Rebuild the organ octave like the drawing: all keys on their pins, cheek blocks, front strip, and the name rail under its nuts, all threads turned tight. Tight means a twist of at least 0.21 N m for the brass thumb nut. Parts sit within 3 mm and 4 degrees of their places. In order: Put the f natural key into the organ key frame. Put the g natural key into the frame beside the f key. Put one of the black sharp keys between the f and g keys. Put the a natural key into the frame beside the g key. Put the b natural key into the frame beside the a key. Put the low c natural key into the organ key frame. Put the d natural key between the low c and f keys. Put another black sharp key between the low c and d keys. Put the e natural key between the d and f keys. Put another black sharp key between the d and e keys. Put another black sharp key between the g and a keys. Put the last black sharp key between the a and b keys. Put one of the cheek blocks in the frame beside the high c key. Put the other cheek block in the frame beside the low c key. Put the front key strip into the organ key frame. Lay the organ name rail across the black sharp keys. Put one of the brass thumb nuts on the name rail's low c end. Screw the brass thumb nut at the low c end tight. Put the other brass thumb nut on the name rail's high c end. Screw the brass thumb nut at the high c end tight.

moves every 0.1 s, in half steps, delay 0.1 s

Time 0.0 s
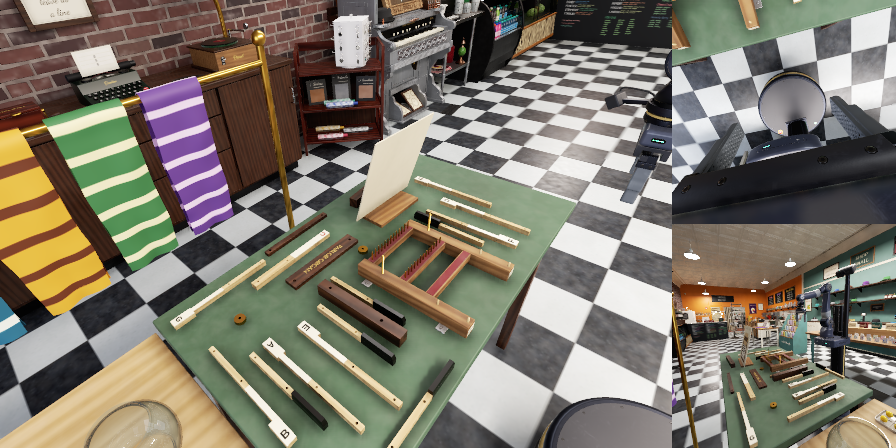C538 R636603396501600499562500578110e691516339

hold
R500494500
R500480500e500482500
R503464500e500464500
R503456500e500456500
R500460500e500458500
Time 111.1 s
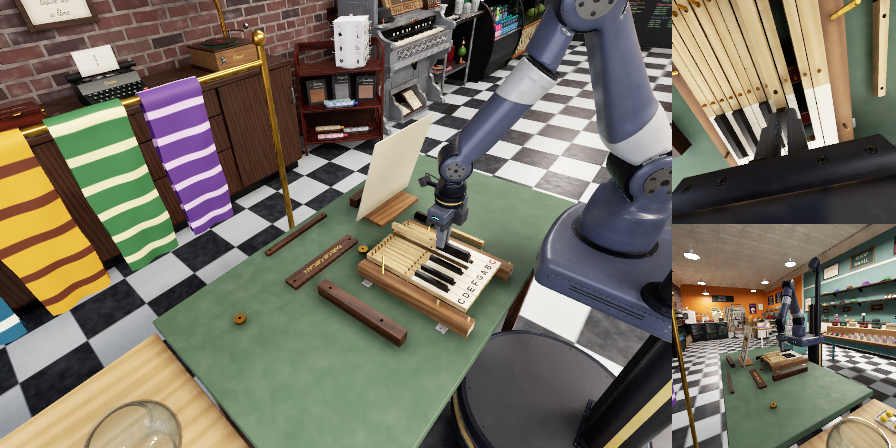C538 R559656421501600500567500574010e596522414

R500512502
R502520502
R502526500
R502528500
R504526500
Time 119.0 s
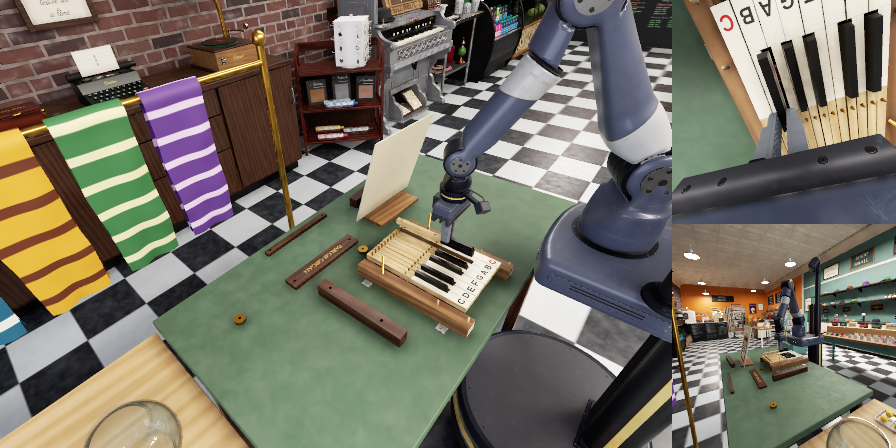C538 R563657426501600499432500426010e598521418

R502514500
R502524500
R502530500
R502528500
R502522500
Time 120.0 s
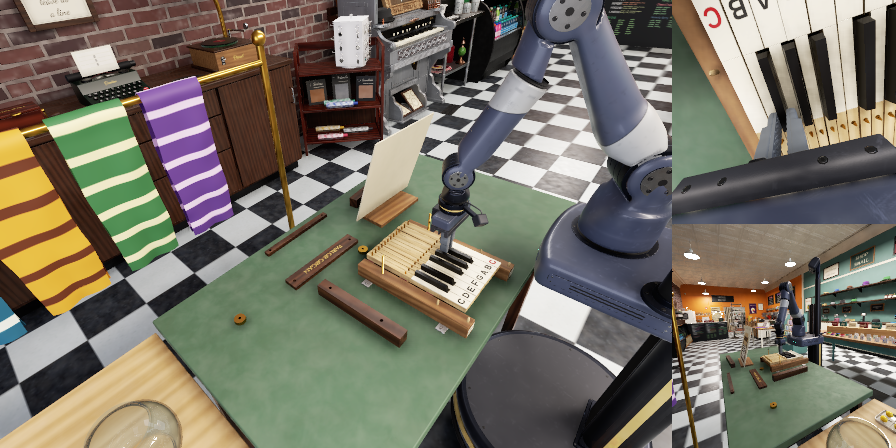C538 R563665426501600499432500426013e591526419

hold
hold
R502496500
R502484500
R500466500500500500524
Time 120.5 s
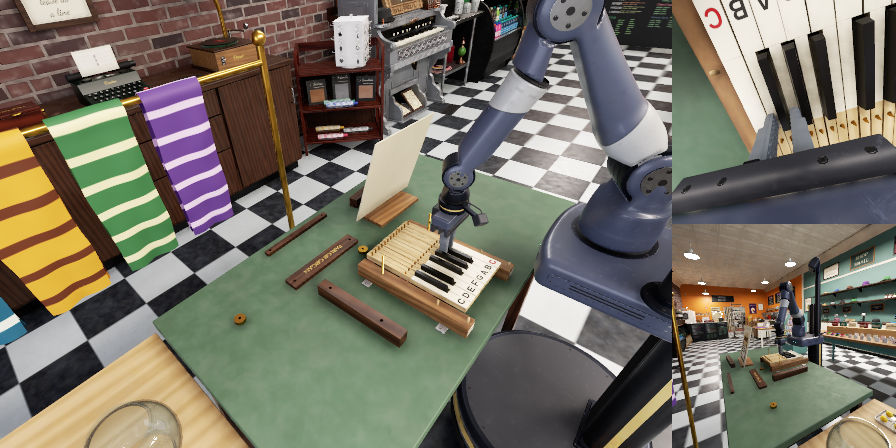C538 R563663426501600499432501426018e592525419

R489438493
R469422483
R437446464
R410482450
R396504443500498500500
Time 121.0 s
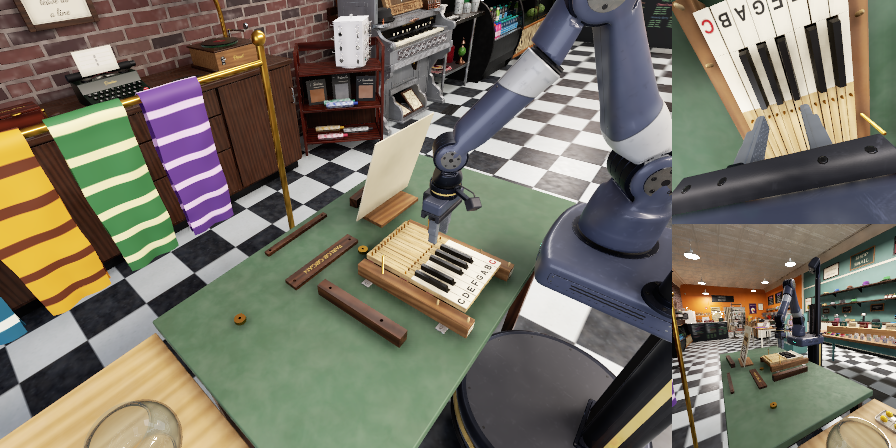C538 R550650418502600500433501426042e596521412

R396510443
R394512443
R396512443
R394512443
R398512443500498502500
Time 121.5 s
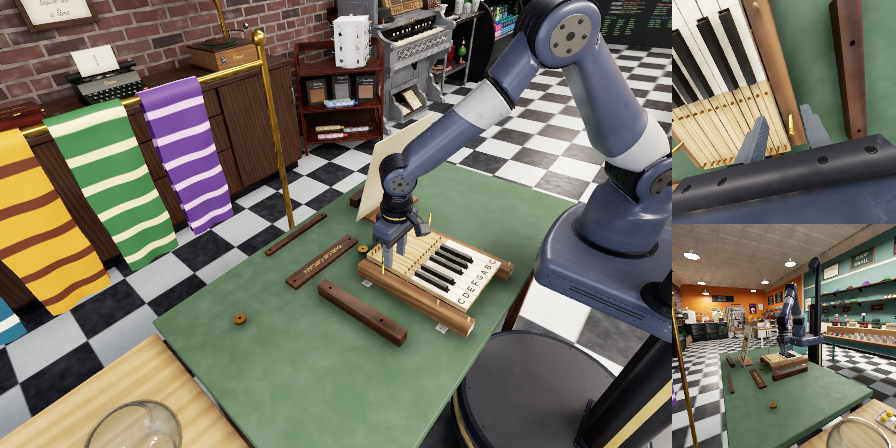C538 R520654402502600500433501426042e580535404

R400518445
R408524450
R433540464
R462554479
R485546493
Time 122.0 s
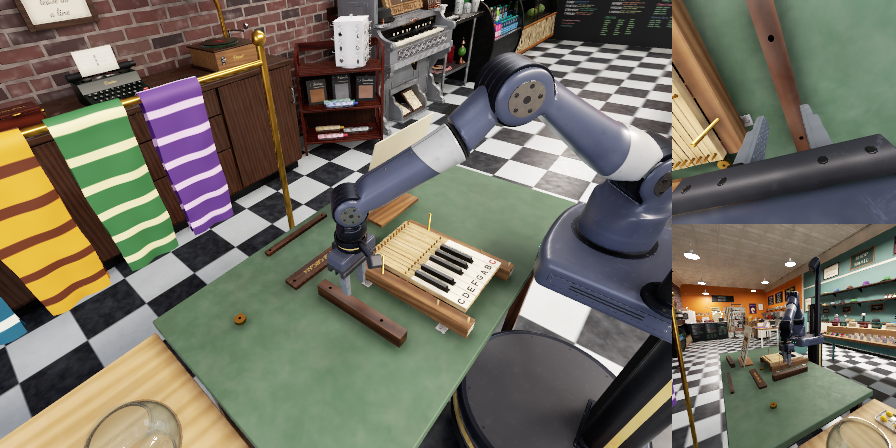C538 R500664391502600500434502425042e567555397

R496530498
R502514500
hold
hold
hold
R502514502
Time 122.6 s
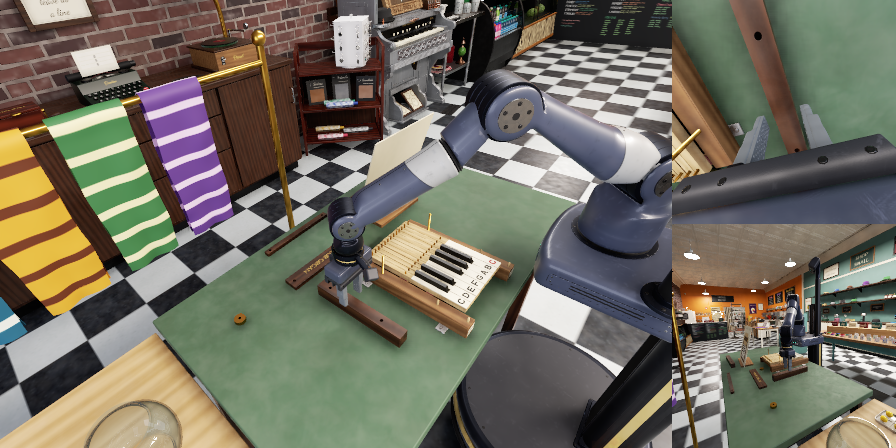C538 R499668390501600500434501425042e566558397

R500530500
R500534500
R502530500500500500476
R504516500
hold
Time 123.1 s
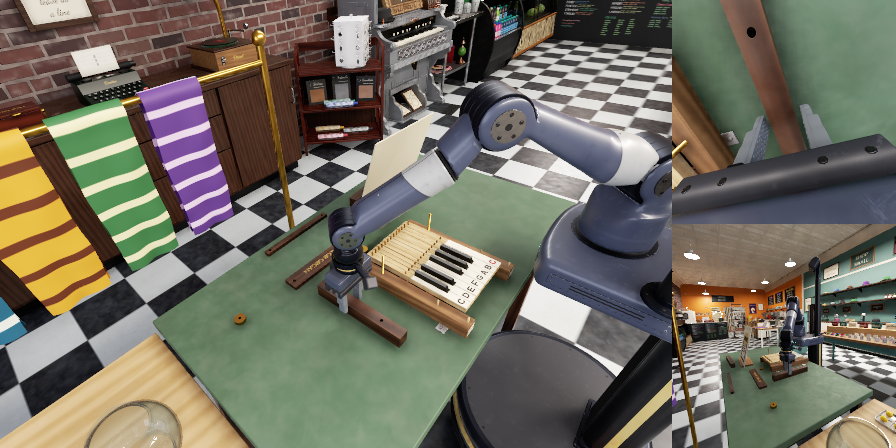C538 R499675390502600500434501425034e564563397

R502498500
R502496500
R502482500
R502462502
R508432505
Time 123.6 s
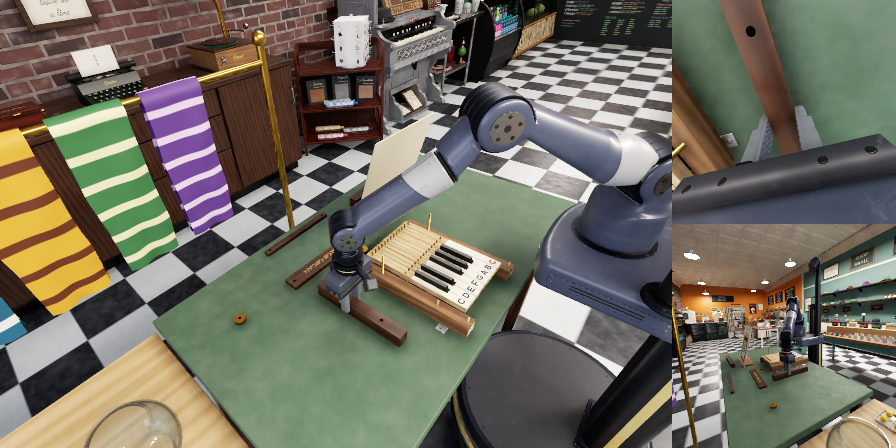C538 R499673390501600500434501425029e565560397

R513404509
R529392518
R548400530
R566416546
R584438555
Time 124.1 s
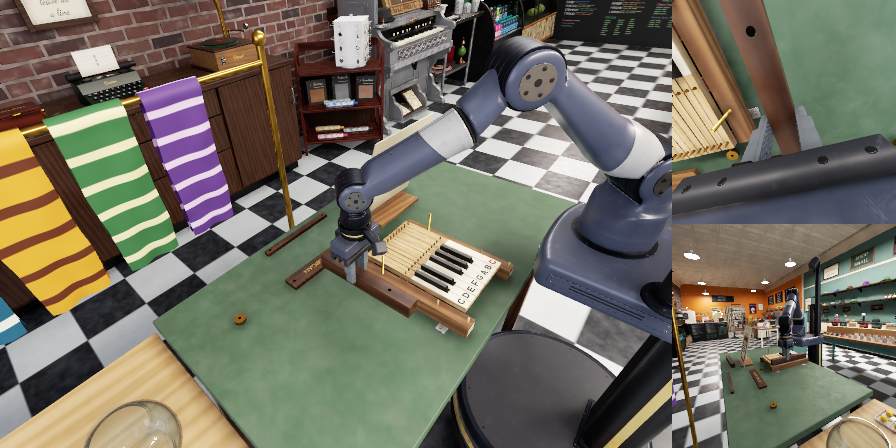C538 R506649396501600500434501425029e578539401

R593460562
R599476567
R599486569
R601490569500502500500
R601490569
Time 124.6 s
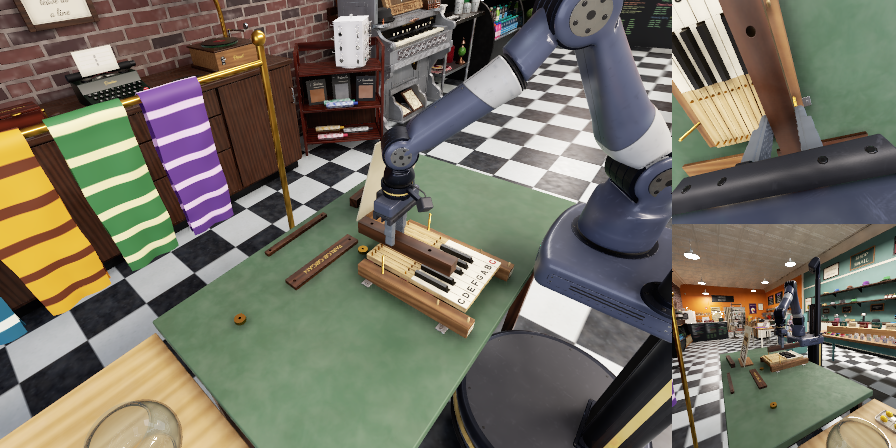C538 R532640414501600500434500425029e595522410

R603490569
R601490569
R597490566
R593496564
R580508555500502498500
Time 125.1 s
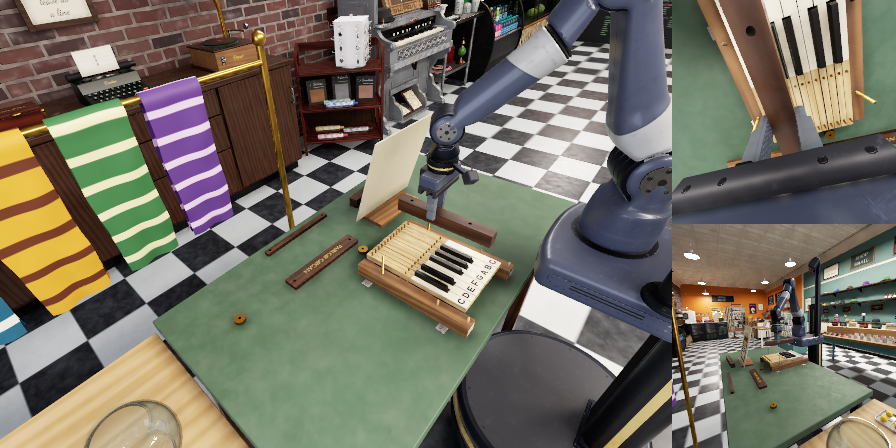C538 R559638432500600499433500426029e612513417

R559530541
R534546525
R513540509
R506528503
R502512500
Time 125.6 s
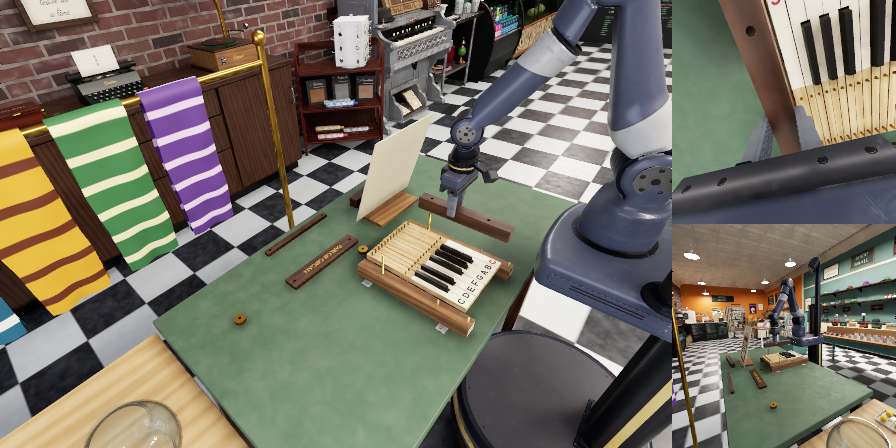C538 R570647440501600499433500426029e609516423

hold
hold
R502504500
R502512500
R502512500
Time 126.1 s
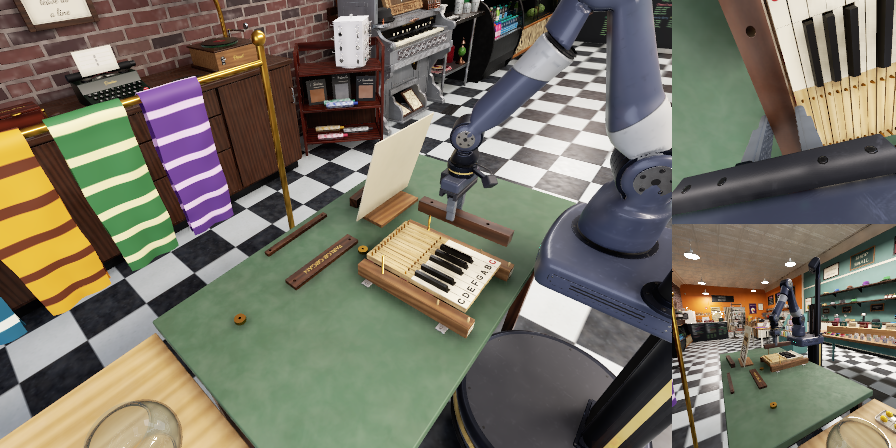C538 R570649440501600500433500426029e607517423

R500508500
hold
R502500500
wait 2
R502510500
R502524500
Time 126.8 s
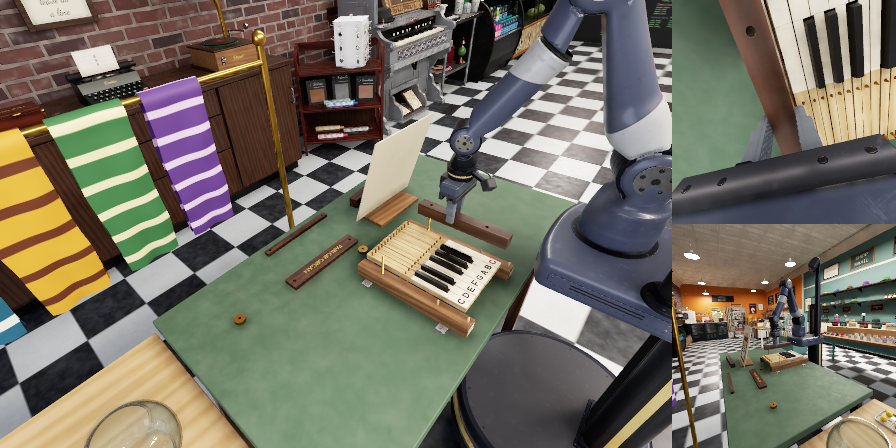C538 R570651440501600500433500426029e605518424

R502530500
R502532500
R500534500
R500534500
R502530500
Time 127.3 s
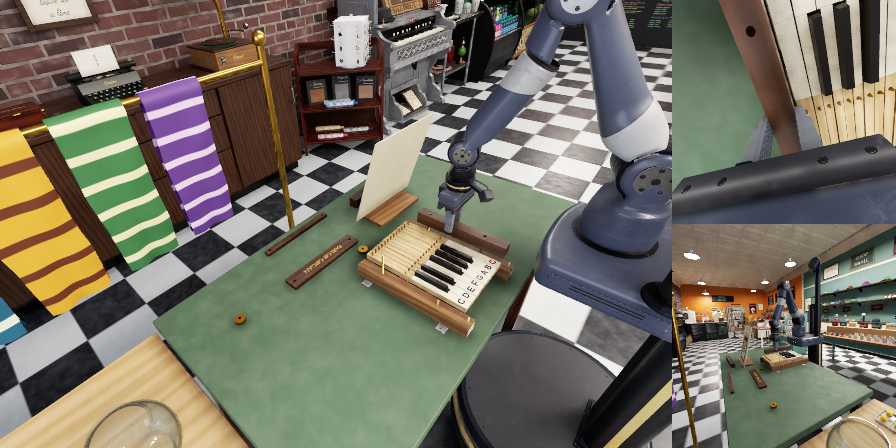C538 R570660440501600500433500426029e598524428

R502522500
R502512500
hold
hold
hold
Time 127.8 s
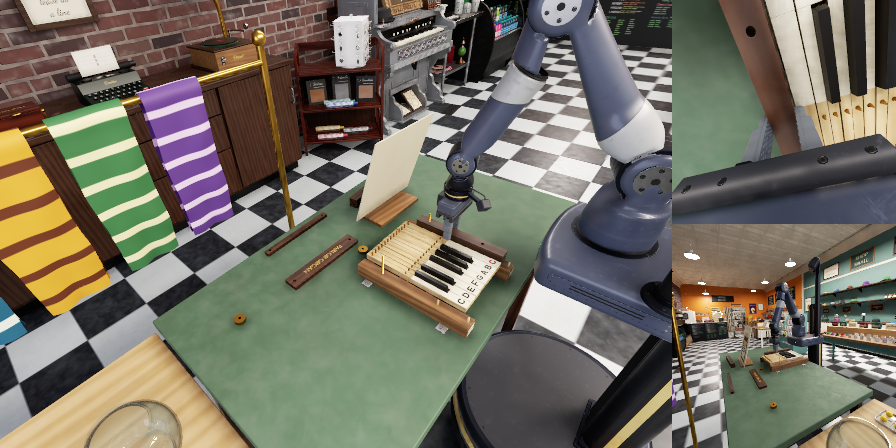C538 R570665440501600500433500426029e595526429

R502498500500500500510
R502498500500500500506
hold
hold
R502490500
